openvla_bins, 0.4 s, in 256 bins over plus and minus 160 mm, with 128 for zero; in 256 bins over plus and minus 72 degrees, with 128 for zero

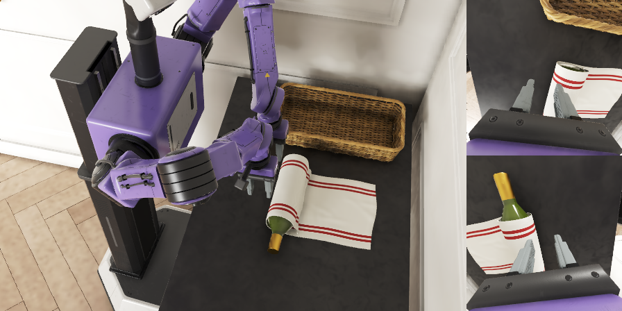R 72 92 1361, 10 65 75, -96 -14 25, 41. L 106 -5 1440, 10 65 75, 96 14 -25, 40. Base. Camera 1992, 0 -63 -78

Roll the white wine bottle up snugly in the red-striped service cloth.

128 128 128 128 128 128 110 128 128 128 128 128 128 109 128 128 128
